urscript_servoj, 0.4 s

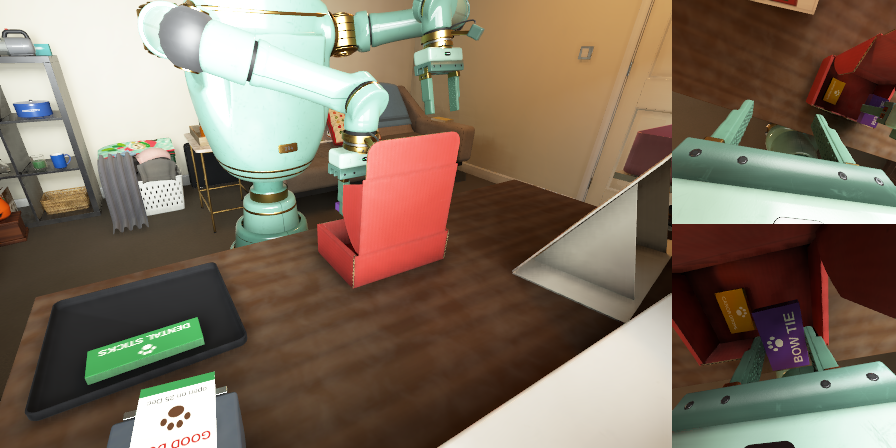R joints 95 12 -108 80 116 -86 99, 503 -39 116, -2 -1 -100, -10 -100 1, 50. L joints 111 53 -97 118 116 -99 96, 481 225 287, 26 0 -96, 0 -100 0, 76. Torso joints 320. Base. Camera 1007 -458 404, -72 53 -45, 59 81 0
servoj([1.6583, 0.2096, -1.8819, 1.3947, 2.0323, -1.5013, 1.7216]) # right
rq_move(139) # right
servoj([1.9449, 0.9205, -1.6984, 2.0566, 2.0190, -1.7364, 1.6751]) # left
rq_move(78) # left
set_torso([0.320])
set_base([0.000, 0.000, 0.0000])

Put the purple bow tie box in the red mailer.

servoj([1.6413, 0.1587, -1.8716, 1.2788, 2.0399, -1.5043, 1.7072]) # right
rq_move(161) # right
servoj([1.9432, 0.9216, -1.6976, 2.0551, 2.0185, -1.7349, 1.6718]) # left
set_base([0.000, 0.000, 0.0002])
